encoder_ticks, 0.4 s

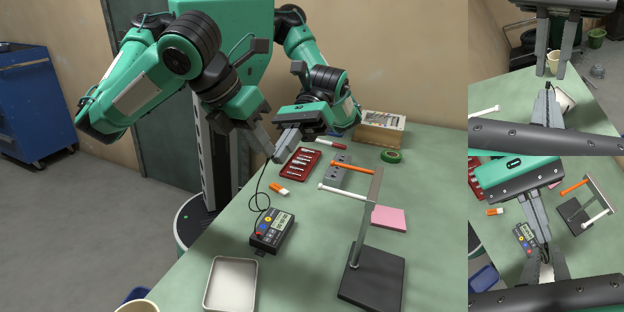R joints 68 24 -40 78 -99 100 -67, 706 -124 266, 5 52 -85, 93 29 23, 18. L joints 49 10 -40 94 49 -59 152, 701 -88 238, 50 -75 -43, -86 -38 -35, 1. Torso joints 642. Camera 1112 -306 512, -82 26 -51, 32 95 -3
2826,2321,1594,2935,917,3181,1286,18,2611,2158,1594,3118,2610,1376,3776,1,642

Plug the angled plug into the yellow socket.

2816,2317,1587,2937,909,3168,1291,18,2611,2158,1594,3118,2610,1376,3776,0,642
